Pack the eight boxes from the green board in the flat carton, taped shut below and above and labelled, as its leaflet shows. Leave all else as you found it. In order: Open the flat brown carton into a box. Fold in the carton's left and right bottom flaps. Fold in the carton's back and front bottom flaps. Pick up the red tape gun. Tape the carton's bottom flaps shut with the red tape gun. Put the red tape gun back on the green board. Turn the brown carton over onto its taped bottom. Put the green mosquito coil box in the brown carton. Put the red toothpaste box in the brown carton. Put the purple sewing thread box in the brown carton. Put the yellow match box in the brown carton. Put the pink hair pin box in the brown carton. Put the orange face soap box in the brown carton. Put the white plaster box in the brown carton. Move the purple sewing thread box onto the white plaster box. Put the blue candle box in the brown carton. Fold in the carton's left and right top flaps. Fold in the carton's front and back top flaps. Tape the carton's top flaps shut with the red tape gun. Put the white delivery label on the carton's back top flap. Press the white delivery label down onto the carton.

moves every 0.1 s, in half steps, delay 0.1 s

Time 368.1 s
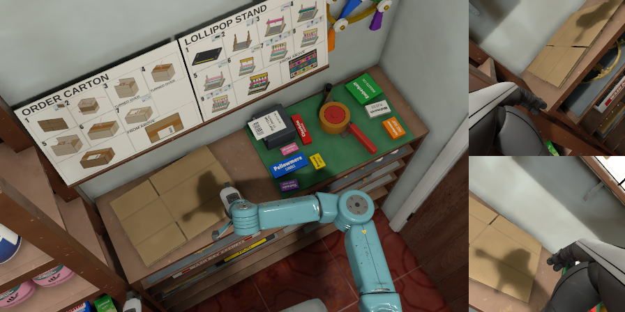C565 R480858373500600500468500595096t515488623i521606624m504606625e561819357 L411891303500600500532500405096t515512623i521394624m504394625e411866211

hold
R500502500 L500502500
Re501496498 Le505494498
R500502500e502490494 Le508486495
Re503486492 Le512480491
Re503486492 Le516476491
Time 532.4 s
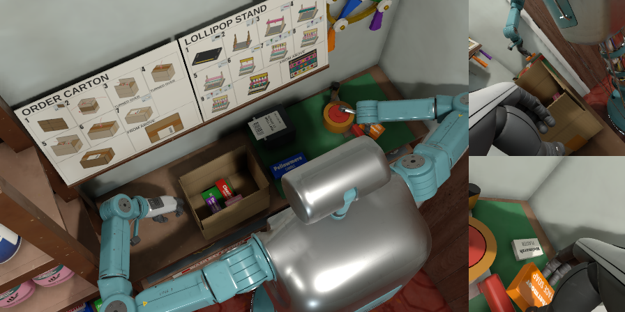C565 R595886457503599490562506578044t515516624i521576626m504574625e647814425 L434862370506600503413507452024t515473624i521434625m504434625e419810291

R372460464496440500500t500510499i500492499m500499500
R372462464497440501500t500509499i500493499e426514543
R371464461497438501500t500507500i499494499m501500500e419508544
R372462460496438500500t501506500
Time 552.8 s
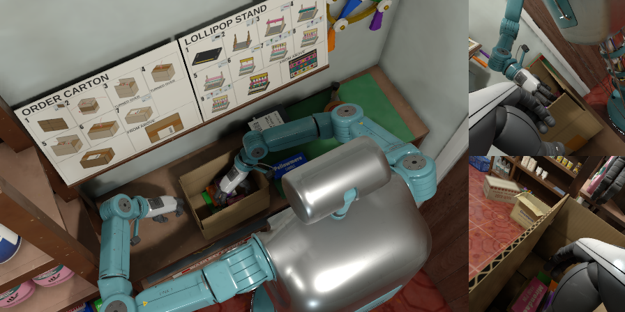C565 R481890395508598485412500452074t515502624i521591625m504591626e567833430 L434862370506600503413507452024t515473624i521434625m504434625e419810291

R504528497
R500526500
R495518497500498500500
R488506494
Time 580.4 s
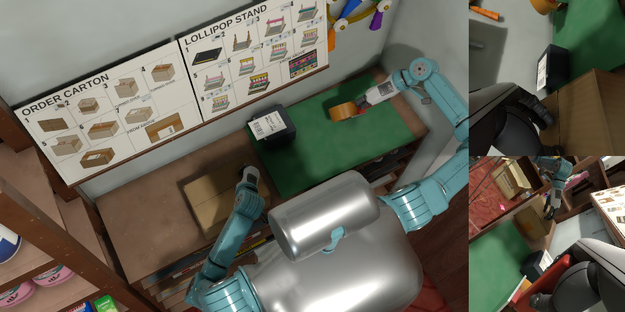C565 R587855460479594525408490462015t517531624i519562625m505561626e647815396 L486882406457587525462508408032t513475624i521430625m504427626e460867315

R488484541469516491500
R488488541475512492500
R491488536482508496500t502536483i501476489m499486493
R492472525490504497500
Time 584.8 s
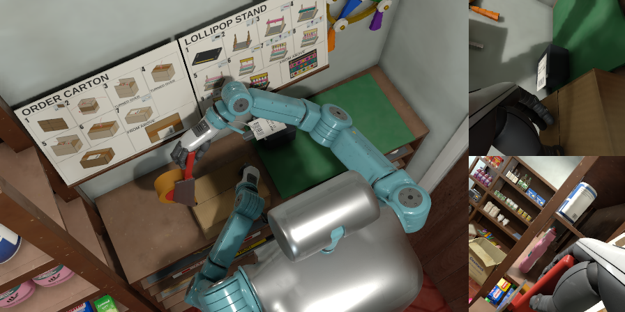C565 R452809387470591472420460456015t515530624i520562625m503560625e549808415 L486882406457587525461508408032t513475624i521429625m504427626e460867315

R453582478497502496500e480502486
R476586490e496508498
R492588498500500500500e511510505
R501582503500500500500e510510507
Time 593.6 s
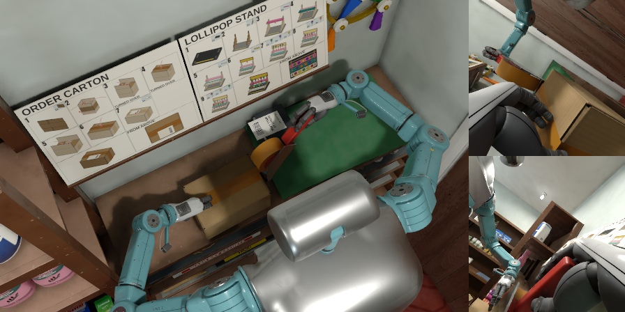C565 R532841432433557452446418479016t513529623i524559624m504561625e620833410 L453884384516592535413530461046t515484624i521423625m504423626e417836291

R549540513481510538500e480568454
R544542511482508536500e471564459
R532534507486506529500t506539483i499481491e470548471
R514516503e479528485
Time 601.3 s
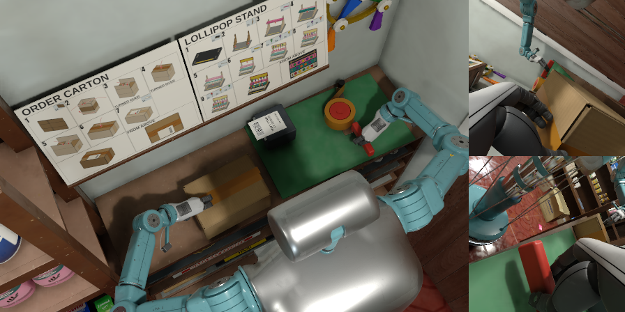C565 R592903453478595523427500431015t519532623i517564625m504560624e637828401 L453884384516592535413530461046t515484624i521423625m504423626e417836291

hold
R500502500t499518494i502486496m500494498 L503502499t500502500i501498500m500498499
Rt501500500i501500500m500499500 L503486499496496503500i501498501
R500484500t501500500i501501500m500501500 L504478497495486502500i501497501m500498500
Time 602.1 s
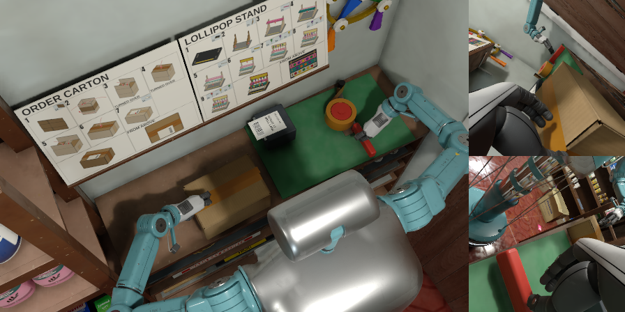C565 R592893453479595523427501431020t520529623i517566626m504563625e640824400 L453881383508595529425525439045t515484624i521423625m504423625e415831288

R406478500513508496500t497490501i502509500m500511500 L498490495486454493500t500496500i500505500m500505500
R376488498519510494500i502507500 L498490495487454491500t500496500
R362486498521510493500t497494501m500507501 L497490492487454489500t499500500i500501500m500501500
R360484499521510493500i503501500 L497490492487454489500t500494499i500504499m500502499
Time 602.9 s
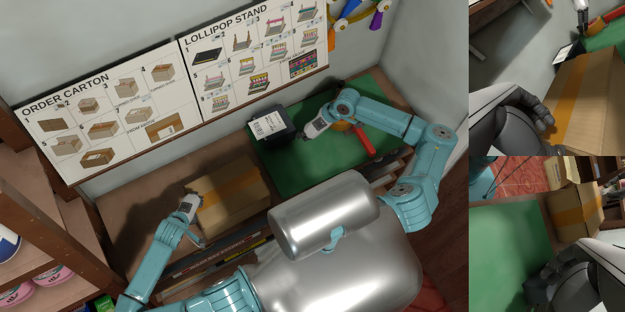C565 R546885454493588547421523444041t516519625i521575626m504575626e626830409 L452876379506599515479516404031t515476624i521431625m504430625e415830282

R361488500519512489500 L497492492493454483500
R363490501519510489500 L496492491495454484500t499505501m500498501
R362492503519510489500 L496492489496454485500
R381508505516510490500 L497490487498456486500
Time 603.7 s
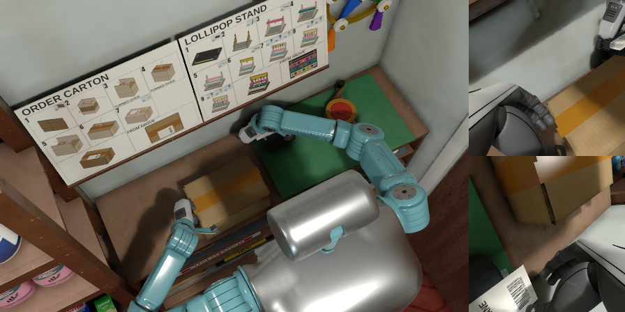C565 R496885456511575565419544462041t515519625i521575626m504575626e578836415 L450872374519597517543508410032t515477624i521430625m504430625e420837278

hold
L500500500500500500500
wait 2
R503502499
hold
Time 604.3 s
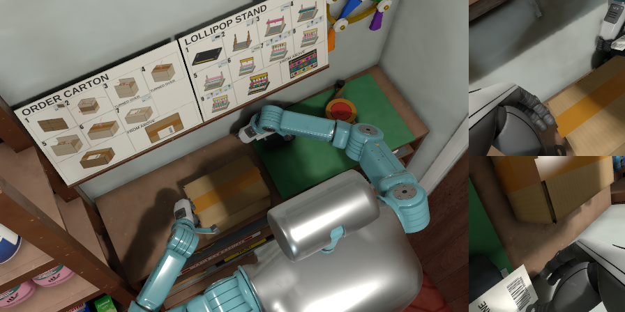C565 R497886456510575565418544462041t515519625i521575626m504575626e577836415 L450872374519597517543508410032t515477624i521430625m504430625e420837278

hold
hold
R502516501
R504532502
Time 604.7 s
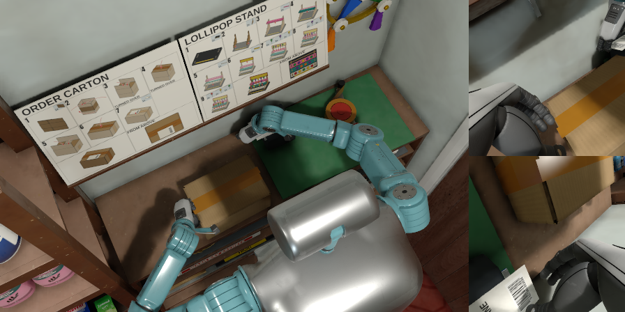C565 R497886456510575565418544462041t515519625i521575626m504575626e577836415 L451872374519597517543508410032t515477624i521430625m504430625e420837278

R508538502
R513534504
R523520512
R530506515t500503500i500497500m500497500
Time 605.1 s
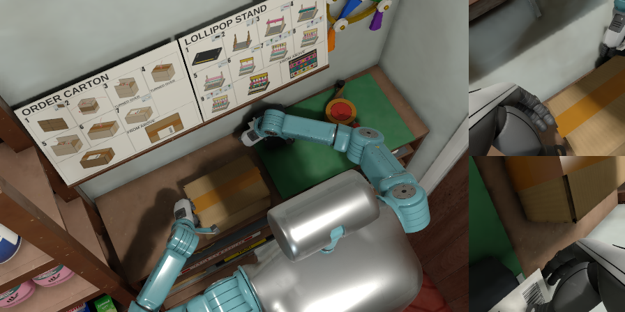C565 R499893457511575565419544462041t515519625i521575626m504575626e578839414 L450872374519597517543508410032t515477624i521430625m504430625e420837278

R524494510t500506500i500494500m500494500
R512488504
R502488501t500505500i500494500m500494500
R499490502t500504500i500494500m500494500
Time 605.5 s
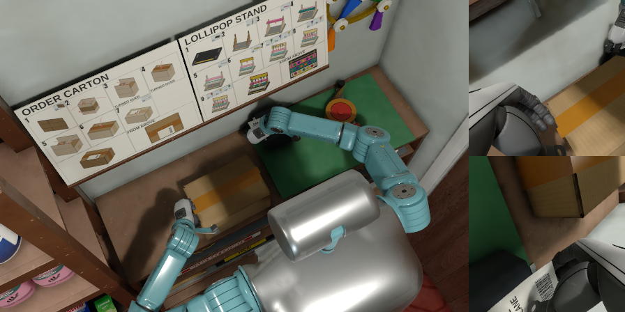C565 R503892459510575565419544462031t515523625i521570626m504570626e582838414 L451872374519597517543508410032t515477624i521430625m504430625e420837278

R498492499t500504500i500494500m500494500
R498492499t500505500i500494500m500494500
R498494499t500505500i500494500m500494500
R498494499t500505500i500494500m500494500
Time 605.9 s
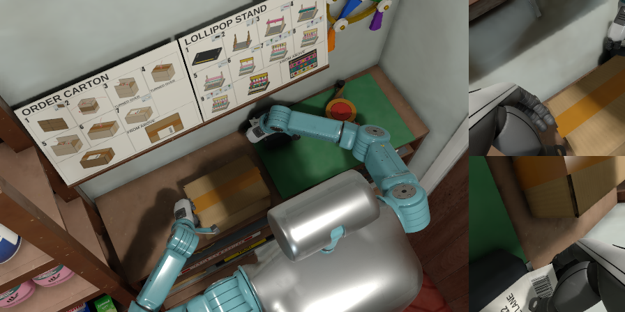C565 R503891459510575565419544462020t515528625i521563626m504563626e582838415 L451872374519597517543508410032t515477624i521430625m504430625e420837278

R500494500t500505500i500499500m500494500
R500494500t500505499i500501499m500494499
R499494502t500505499m500494499
R499494502t499505500m500495500
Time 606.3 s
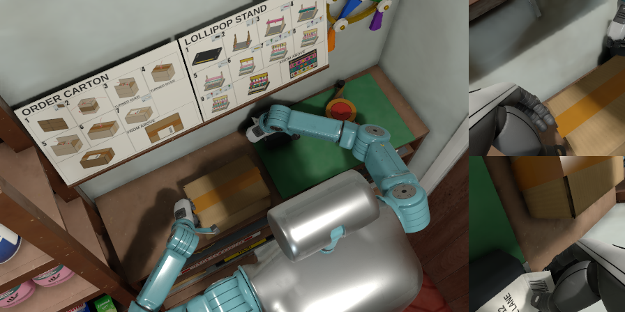C565 R503889459510575565419544462008t516535624i521561626m504555625e582837415 L451872374519597517543508410032t515477624i521430625m504430625e420837278

R498496499
R498496499t500503500m500498500
R500496500t500501499i500499500
R500496500t501505498i500497499m500497498
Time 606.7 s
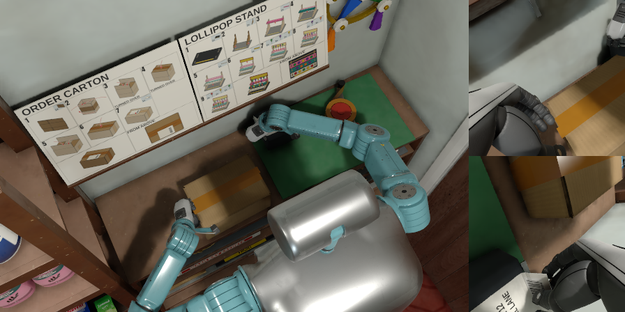C565 R502888459510575565419544462004t515538625i521562625m504552626e582837415 L451872374519597517543508410032t515477624i521430625m504430625e420837278

R500498500t501508497i500495498m500496498
R500496500t501510497i500494498
R504490502m501496498
R509482504
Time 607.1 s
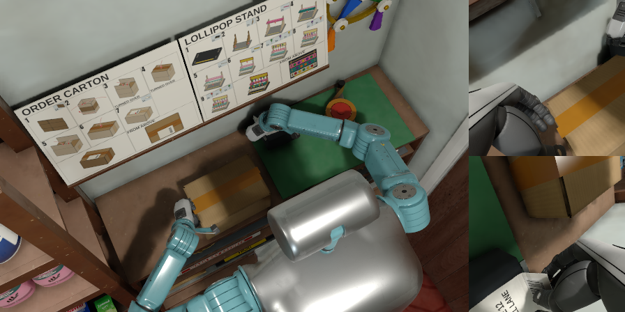C565 R503887459511575565419544462000t515539624i521556623m503551626e582837415 L451872374519597517543508410032t515477624i521430625m504430625e420837278

R515470505
R519462503500502500500m500495497
R507460477501518498500
R491460446502538496500t500506498 L500500500
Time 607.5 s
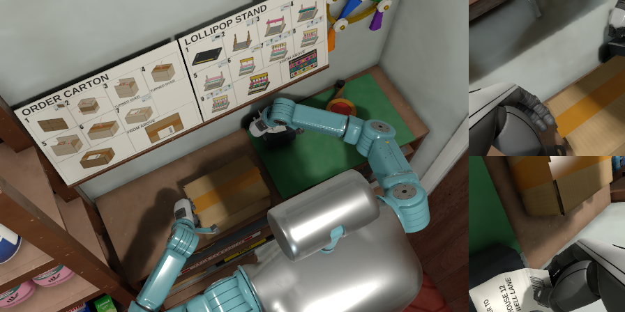C565 R506881459512575565418544464000t516542623i521556623m504550625e585835417 L451872374519597517543508410032t515477624i521430625m504430625e420837278

R481462435501554494500i499498500m500497499
R481466439501564494500
R481468444501566494500i500497499
R484470447499568493500
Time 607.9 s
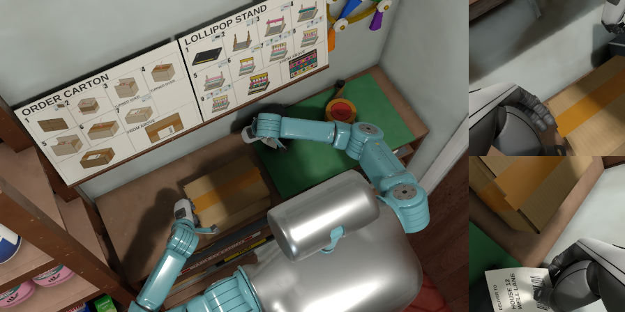C565 R503873446539574555412548499000t516542623i520556624m504550625e577835416 L450872374519597517543508410032t515477624i521430625m504430625e420837278

R485470450499568493500e423478488
R485470450499568493500e428458495
R487470451496568494500e434446498
R488472453496568494500e439444496
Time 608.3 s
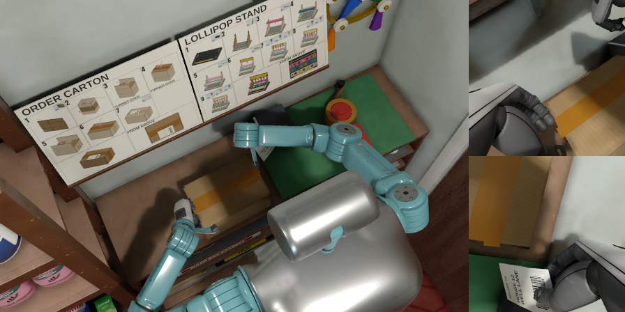C565 R501867434564571529425552540000t516541623i521555624m504550625e561831413 L450872374519597517543508410032t515477624i521430625m504430625e420837278

R488472453496566496500e445442495
R488472453496566496500e453430496
R489474454496568498500e458422499
R489480454496568498500e465434494
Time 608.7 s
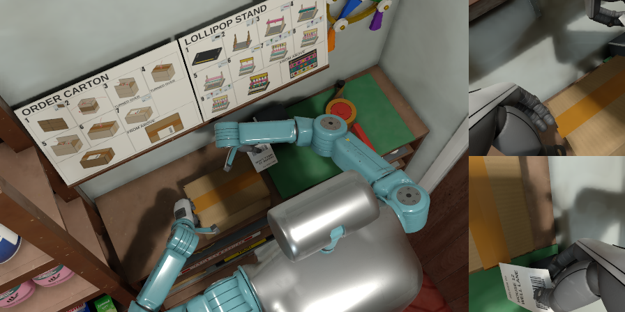C565 R499860422572569492454556569000t516541623i521555624m504550625e549818412 L450872374519597517543508410032t515477624i521430625m504430625e420837278

R488484453494568499500e470450489
R487488451494568499500e477464488
R487492451495568502500e487478494
R487496451495568502500e495484497
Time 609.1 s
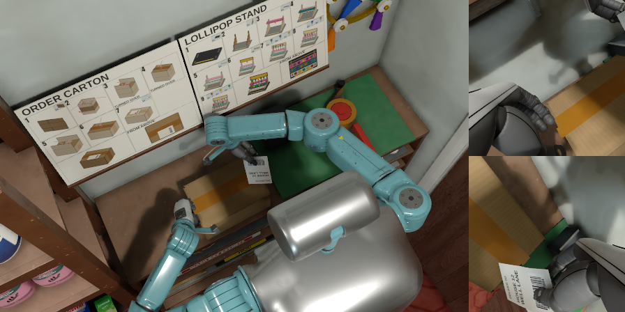C565 R496857411560567456493559581000t516541623i521555624m504550625e543806410 L451872374519597517543507410032t515477624i521430625m504430625e420837278

R485498454494568504500e501484503
R484500456494566504500e507480508
R482500460494566504500e514486512
R479500461494568504500e518502513
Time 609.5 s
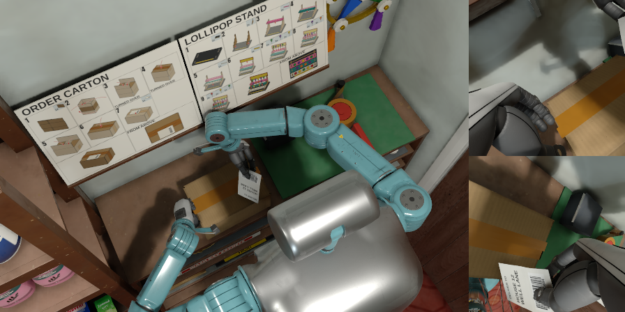C565 R493857401534566433525562574000t516541623i521555624m504550625e542802411 L450872374519597517543508410032t515477624i521430625m504430625e420837278

R478498464494568504500e521512515
R474500467493566505500t499506498i499496499
R465500471494560504500
R462500474496550503500
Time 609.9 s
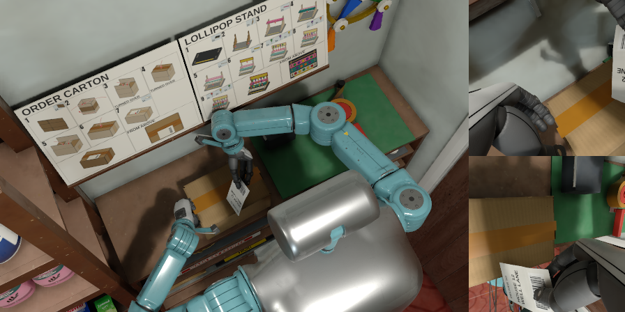C565 R485857392492563423557567548000t516541623i521555624m504550625e547804414 L451872374519597517543508410032t515477624i521430625m504430625e420837278

R472498484497530501500
hold
hold
hold
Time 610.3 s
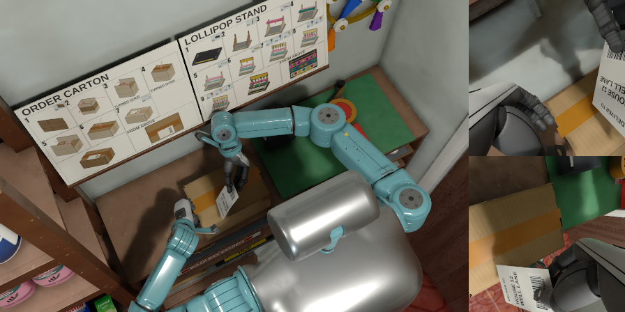C565 R480856389477561424565568535000t515541623i520555624m504550625e547806414 L450872374519597517543508410032t515477624i521430625m504430625e420837278

R499506502506494510500
R498510504511486519500
R500512504513484522500
R500516504514484521500
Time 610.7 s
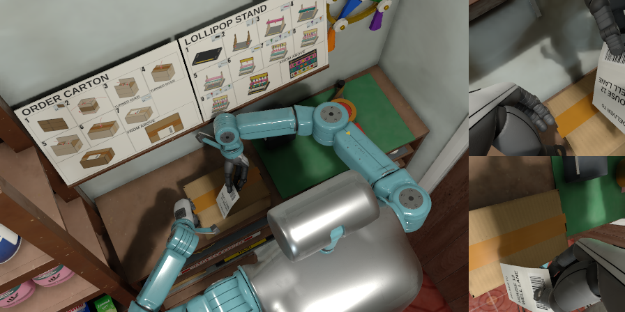C565 R480858390477563426558570541000t515541623i520555624m504550625e549806415 L450872374519597517543508410032t515477624i521430625m504430625e420837278

R499520506513486518500
R498526508510488516500
R508540515503494517500
R521552521496498516500
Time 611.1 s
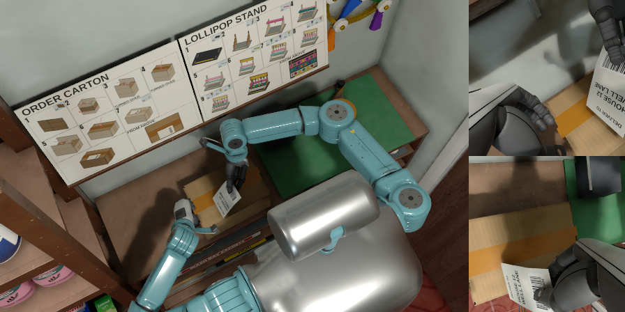C565 R480863392475566429542574553000t515541623i520555624m504550625e553808417 L450872374519597517543508410032t515477624i521430625m504430625e420837278

R529558523496500509500e543530513
R529558519
R521550511501500498500
R516540508504500493500t498505498m501497499
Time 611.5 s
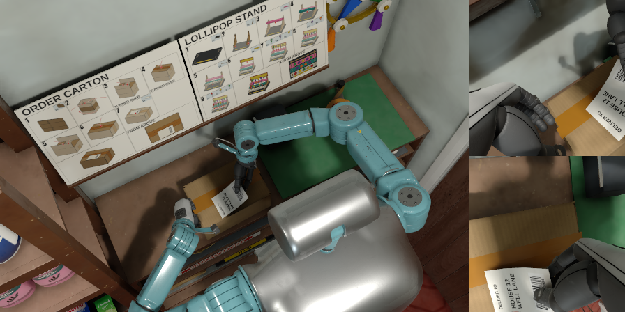C565 R485875396471563427537577552000t515541623i520555624m504550625e561814420 L451872374519597517543508410032t515477624i521430625m504430625e420837278

R509530504504500491500
R504520502504500491500
R500510500
hold
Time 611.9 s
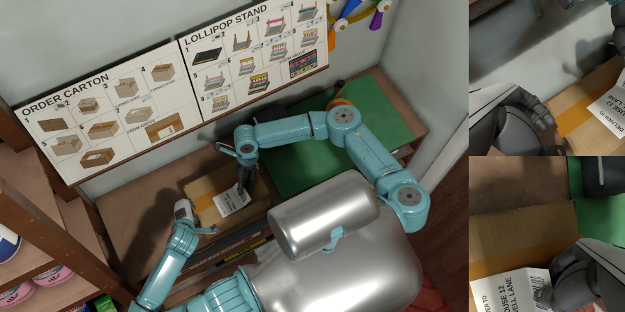C565 R487880397475566429541574554000t515541623i520555624m504550625e561817419 L451872374519597517543508410032t515477624i521430625m504430625e420837278

hold
R500500500
hold
hold
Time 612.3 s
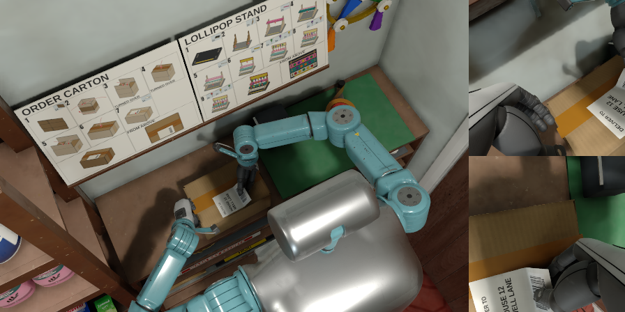C565 R487881397475566429542573554000t515541623i520555624m504550625e560817418 L451872374519597517543508410032t515477624i521430625m504430625e420837278

hold
R498500499
hold
hold
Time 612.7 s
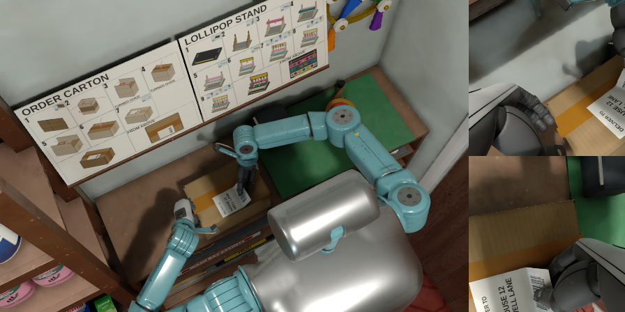C565 R487881397475566429542573554000t515541623i520555624m504550625e560817418 L451872374519597517543508410032t515477624i521430625m504430625e420837278

hold
R501494498t499503499i500498499m500499500 L528504516
R501488498t500501500i500499500m500499500 L557508533
Rt500499500i500501500m500501500 L572510540
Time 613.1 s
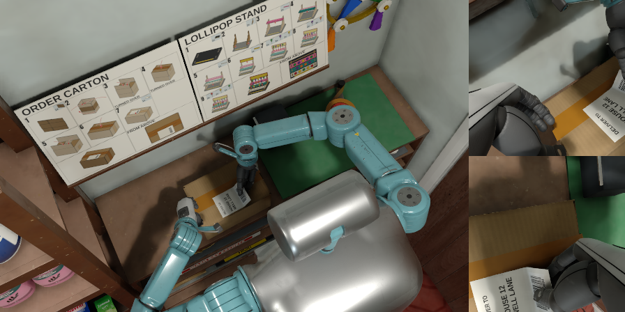C565 R487880397475566429542573554000t515541623i520555624m504550626e560816418 L454873377519597517543508410032t515477624i521430625m504430625e421840280

Rt500498500i500502500m500502499 L570516539
Rt500497500i500503500m500503499 L562530533e543548553
Rt500497500i500504500m500503500 L551542528
Rt500495500i500508501m500509500 L532538516
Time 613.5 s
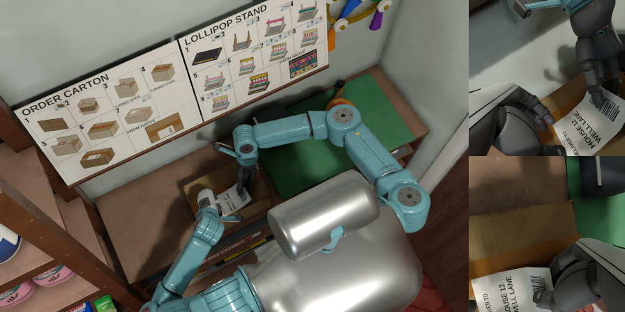C565 R487879397475566429542573554002t515538624i520556624m504553625e560816419 L468878384519597517543507410032t515477624i521430625m504430625e431853293

Ri500510501m500508500 L513524506
R500502500t500496501i501510502m500507500 L502514501
Ri501506502m500504500 L500512500
R501502503i501499501m500503500 L502512501
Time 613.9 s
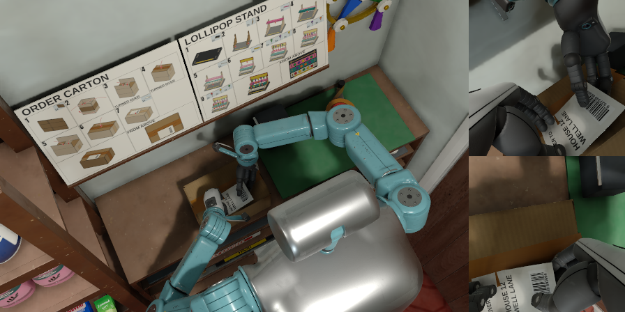C565 R487879396475566429542573554014t515534624i521566625m504561625e560816419 L471882386519597517543508410031t515476624i521430625m504430625e435856295

Ri500497500 Lt500501501
Ri500497500 L500512500
Ri500497500m499500500
Ri500497500 Lt501502501
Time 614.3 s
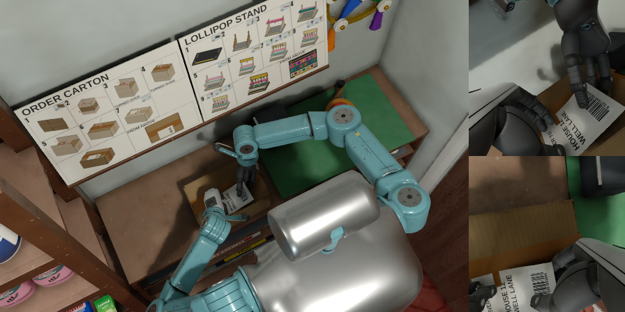C565 R487880396475566429542573554016t515532625i521564626m504563625e560816419 L471882386519597517543507410031t515476624i521430625m504430625e435857295

R499500502t500498500i500499500m499502500
R498500499i500501500m500503500
R496498498i500501500
R498498499 Lt501503501
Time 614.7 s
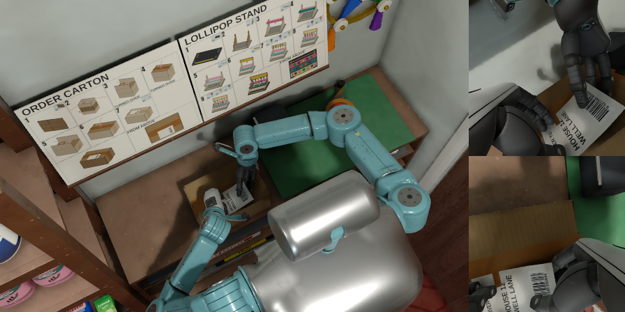C565 R487879396475566429542573554017t515531625i521563626m504564625e560816419 L471882386519597517543507410031t515476624i521430625m504430625e435857295

R502498501
hold
R501500503m500499501 Lt501503500
hold
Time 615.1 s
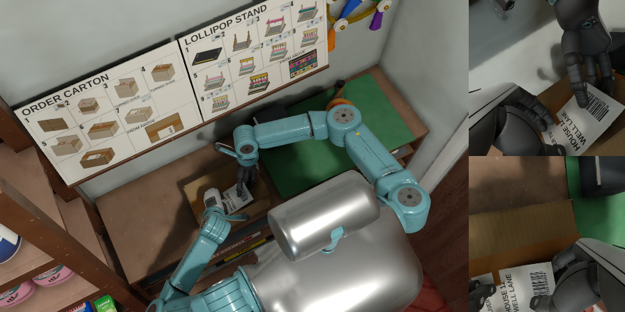C565 R487879396475566429542573554019t515531625i521563626m504565625e560816419 L471882386519597517543507410031t515476625i521430625m504430625e435857295

Rm500498500
hold
Lt501503501
R501500503
R504500504
R508500506
R519500512 L504512500
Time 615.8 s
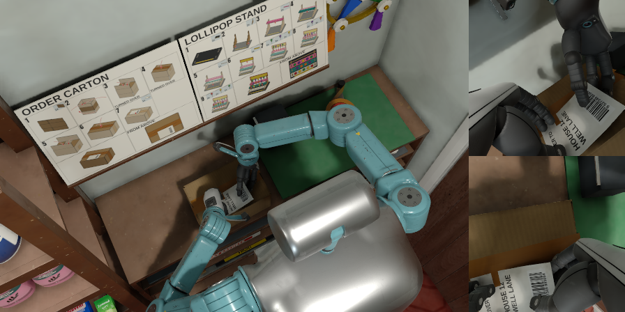C565 R487879397475566429542573554018t515531625i521563626m504564625e561816419 L471882386519597517543507410031t515476624i521430625m504430625e435857295

R529500514 L510512503
R540494509 L518512509t501504501
R547484504502500501500t500498500i500502500m500502500 L525512513t503504501
R554472509507500499500t500492500i500508500m500507500e548472520 L530512515
